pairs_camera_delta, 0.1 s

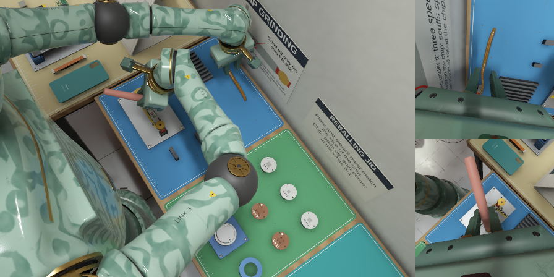R -170 -105 965, -49 22 84, 0 -97 25, 19. L 69 -206 1088, 4 33 94, -88 45 -12, 24. Base. Camera 990, 3 -37 -93

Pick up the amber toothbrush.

R: position x=+53 y=+27 z=-14 rotation rx=+1.1 ry=+7.6 rz=-15.9 grip=-18 | L: position x=+2 y=+3 z=+12 rotation rx=+0.3 ry=+0.5 rz=-0.5 | base forward=+0 left=+0 turn_left=+0.0
